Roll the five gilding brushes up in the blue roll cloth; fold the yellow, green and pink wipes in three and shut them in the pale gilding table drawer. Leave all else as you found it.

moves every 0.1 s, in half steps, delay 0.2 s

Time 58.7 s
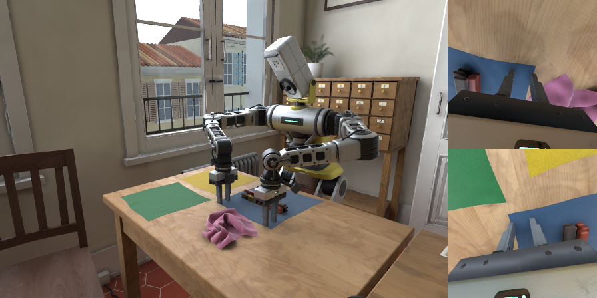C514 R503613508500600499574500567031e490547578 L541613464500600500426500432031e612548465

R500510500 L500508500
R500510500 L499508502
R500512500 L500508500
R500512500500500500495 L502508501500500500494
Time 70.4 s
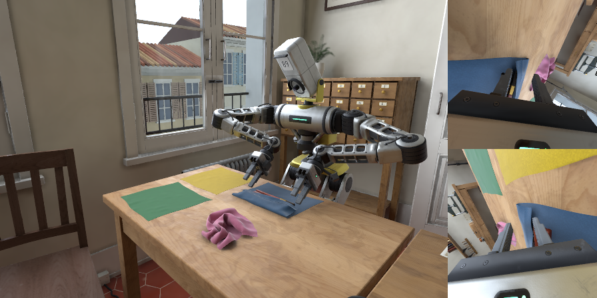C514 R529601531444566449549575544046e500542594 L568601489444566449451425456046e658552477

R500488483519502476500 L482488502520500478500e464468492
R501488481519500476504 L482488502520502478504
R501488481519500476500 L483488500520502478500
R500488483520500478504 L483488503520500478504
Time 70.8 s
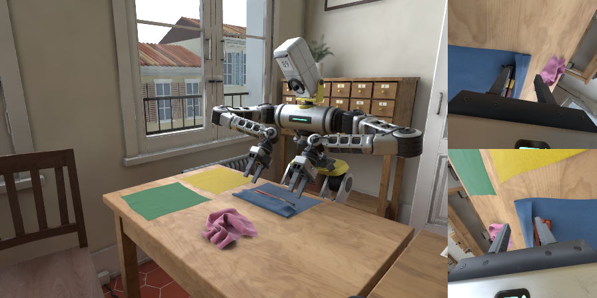C514 R530598528456581461560559553055e499539595 L565598490456580460440441447055e650546476

R502490482520500478500 L482490502519500476500
R502492480518502478503 L480494501519502476503
R501500477518502478500 L477500501520502478500
R500506476519500476503 L474504502520500478503
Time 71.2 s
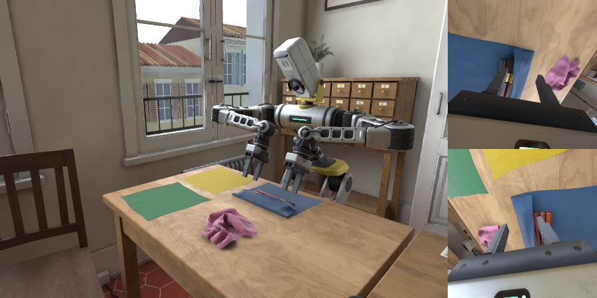C514 R530596524471592474569539561062e500538594 L561596490471592473431461440062e642542475

R501508474520500478500 L476508500520500478500
R501508474519500479500 L476508500519500479500
R501508477518500481500 L477508501518500481500
R499506480514500483503 L477506501514500483503
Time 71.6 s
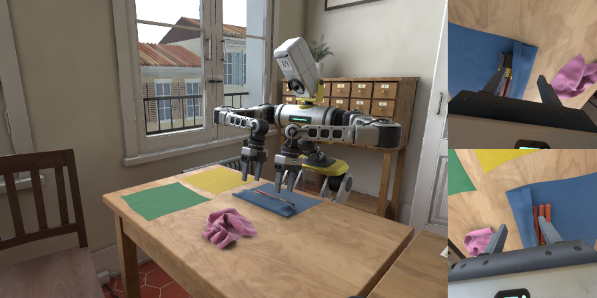C514 R530597519487599489575517565065e504541588 L556597490488599489425483436065e630542476

R500504483511500488500 L483504500511500488500
R501504488507500493500 L490502500507500493500
R501502496503500495500 L496502499503500495500
hold
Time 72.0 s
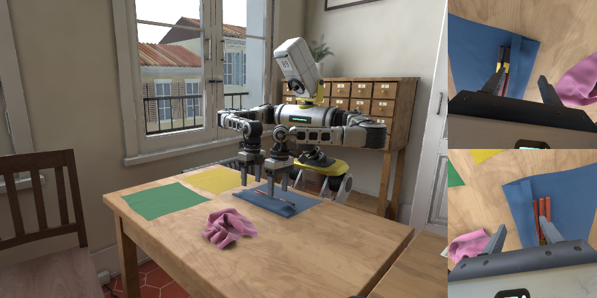C514 R530598515499600499576501566068e508543583 L551598491499600499424499435068e623543478

hold
hold
R502508504499500502510e497496501 L503508502500500500511
R505516506500500500529 L507516507500500500531
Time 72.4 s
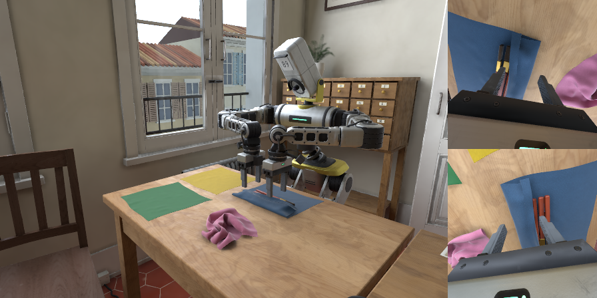C514 R530598514501600500575499566068e508543583 L551598491500600500424500435068e622543478

R510524510 L510526510
R514530512500500500511 L513532509500498500509
R514532512 L512534508
R510534510 L507532507
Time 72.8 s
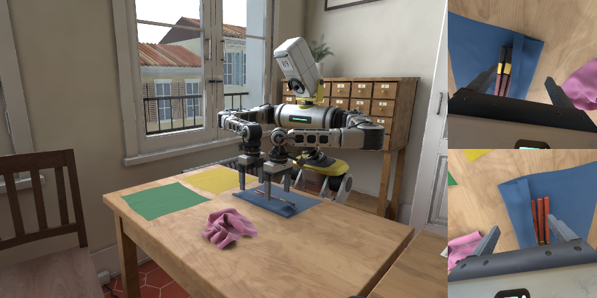C514 R532602516501600500575500566107e507545584 L553602492501600500424500435108e624545478

R505536506 L504536505e506510499
R503534502 L503536502e503508499
R502528501 L502526501
R500520500 L500518500
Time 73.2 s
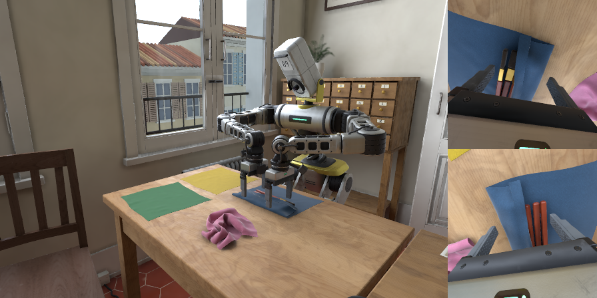C514 R534610518500600500575500566108e507549584 L554610493500600500425500434108e624548478

L500510500
R500504500
hold
hold
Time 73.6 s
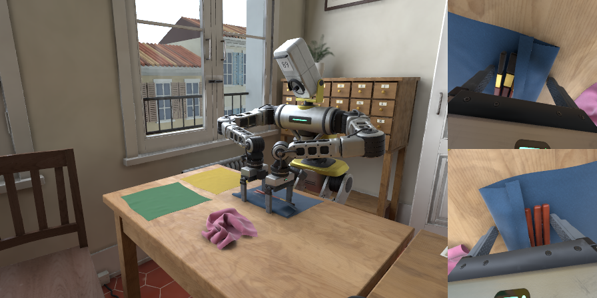C514 R534613518500600500575500566108e507550584 L555614493500600500425500434108e624549478

R498500499500500500494 L498500499500502500494
R497498498500500500488 L498500499500500500488
L497500498
R497500498500500500494 L497500498500500500494
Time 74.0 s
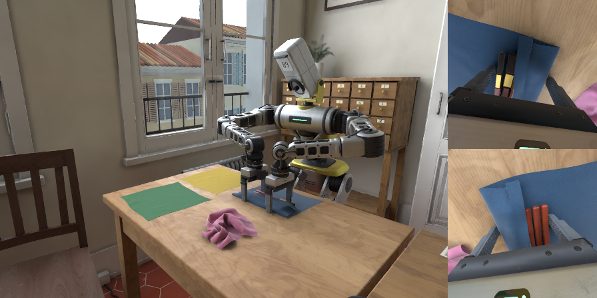C514 R534613518500600500576500566096e507550584 L554614493500600500425500434096e624549478

R497500498
R498500496500500500494 L498500499499500502494
R498500496 L497500498
R497500498500500500494 L497500498500500500494
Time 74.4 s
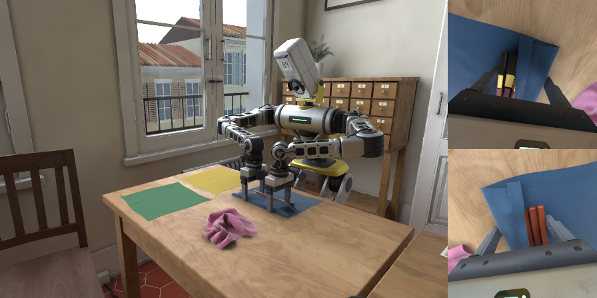C514 R533613517500600500576500566084e507550584 L554614493500600500424500434084e624549478

R497500498e500492500 L497500498
R497500498500500500494 L497500498500500500494
R498500496
R499502497500500500494 L498500499500500500494
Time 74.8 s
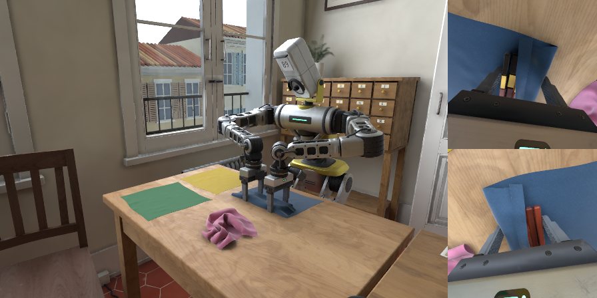C514 R532613516500600500576500566072e507549584 L553613492500600500425500434072e623549478

R497500498 L499500497
R497500498500500500494 L498500496500500500494
R497500498 L497500498
R498500499 L498500499
